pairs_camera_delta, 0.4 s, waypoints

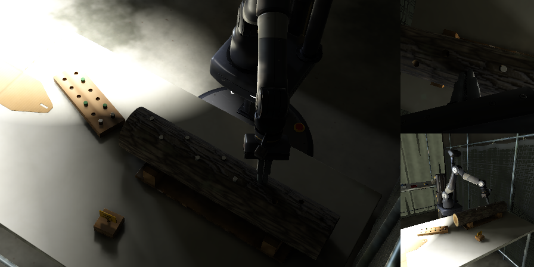R 160 112 1583, -5 82 57, -100 -4 -2, 4. Base. Camera 1519, 5 -57 -82

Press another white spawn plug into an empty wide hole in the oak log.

position x=-46 y=-35 z=-5 rotation rx=-0.2 ry=+3.4 rz=+4.8 grip=+20
